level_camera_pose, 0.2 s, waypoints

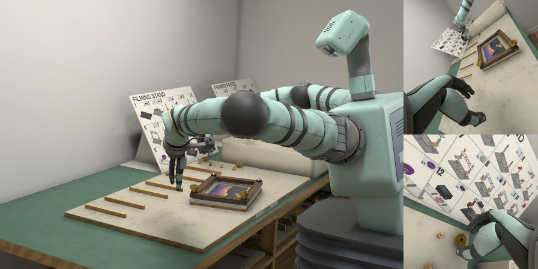R 34 509 2115, 0 100 0, -57 0 82, 38, tips 13 14 105, 18 64 105, 3 65 105. L -47 427 1426, 0 100 0, 17 0 -99, 42, tips 13 -12 105, 18 -66 105, 3 -67 105. Base. Camera 560, 1 20 98, 100 -4 0
R508627779500600500443500582038t500500500i500500500m500500500 L488607606500600500517500401042t500500500i500500500m500500500 B500500500

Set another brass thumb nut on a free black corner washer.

R508629779500600500442500582038
